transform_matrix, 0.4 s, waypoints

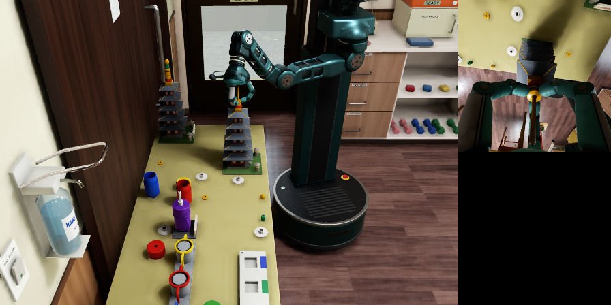R 254 -546 1016, 3 5 -100, -80 60 1, 18, tips 0 -18 136, 15 9 137, -15 9 135. Base. Camera 1679 -915 1808, -80 19 -57, 23 97 -1
matrix: -0.600 -0.800 0.029 0.254 -0.798 0.600 0.049 -0.546 -0.056 0.006 -0.998 1.016; gripper: 0.018; thumb: 0.000 -0.018 0.136; index: 0.015 0.009 0.137; middle: -0.015 0.009 0.135
base: 0.000 0.000 0.000

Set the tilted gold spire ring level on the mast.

matrix: -0.600 -0.800 0.028 0.254 -0.798 0.600 0.049 -0.546 -0.056 0.007 -0.998 1.032; gripper: 0.029; thumb: 0.000 -0.025 0.136; index: 0.022 0.012 0.137; middle: -0.021 0.012 0.135
